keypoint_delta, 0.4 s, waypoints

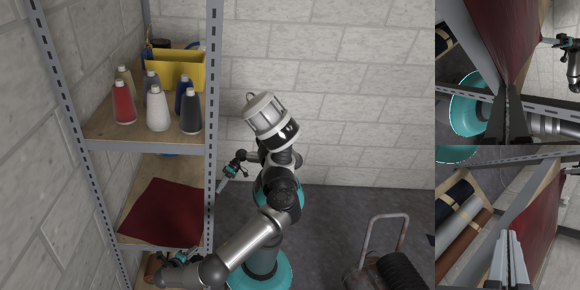R 43 1067 1001, -53 62 -57, -42 -78 -45, 2. L -58 1072 662, 44 45 78, 23 -89 39, 4. Camera 1079, 2 61 80, 100 -4 0

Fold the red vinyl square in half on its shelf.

R500500500498497499502504503 L500500502498505497500497501
